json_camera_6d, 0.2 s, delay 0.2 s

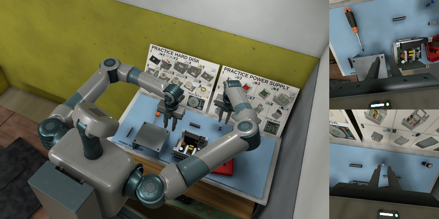R 317 58 1754, -3 63 77, 92 33 -23, 25. L 27 89 1669, -3 63 78, 92 33 -23, 32. Base. Camera 1496, 4 -63 -78
{"right": {"position": [0.317, 0.058, 1.754], "rotation": [0.398, -0.703, 0.590, 0.917, 0.329, -0.227], "gripper": 0.025}, "left": {"position": [0.027, 0.089, 1.669], "rotation": [0.402, -0.706, 0.583, 0.915, 0.333, -0.227], "gripper": 0.032}, "base": [0.000, 0.000, 0.000]}

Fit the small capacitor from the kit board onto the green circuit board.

{"right": {"position": [0.317, 0.062, 1.760], "rotation": [0.400, -0.705, 0.585, 0.916, 0.331, -0.227], "gripper": 0.025}, "left": {"position": [0.027, 0.089, 1.668], "rotation": [0.401, -0.706, 0.584, 0.915, 0.333, -0.226], "gripper": 0.032}, "base": [0.000, 0.000, 0.000]}
